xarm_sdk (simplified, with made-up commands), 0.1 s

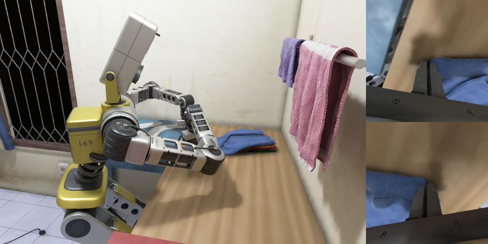R 376 73 16, 8 7 -99, -97 -22 -9, 3. L 381 208 16, 7 -7 -100, 97 -21 8, 3. Base. Camera 69 -918 563, 22 91 -36, 97 -24 1
right.set_servo_cartesian([375.8, 73.3, 16.4, -174.7, 2.9, -77.1])
right.set_gripper_position(26)
left.set_servo_cartesian([381.1, 207.7, 16.1, 175.3, 3.0, 77.8])
left.set_gripper_position(22)
base.move(0.0, 0.0, 0.0)

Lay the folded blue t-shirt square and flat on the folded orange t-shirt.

right.set_servo_cartesian([377.6, 73.2, 15.5, -174.7, 2.9, -77.2])
right.set_gripper_position(21)
left.set_servo_cartesian([381.4, 207.6, 15.1, 175.5, 3.0, 77.8])
base.move(0.2, 0.1, 0.0)
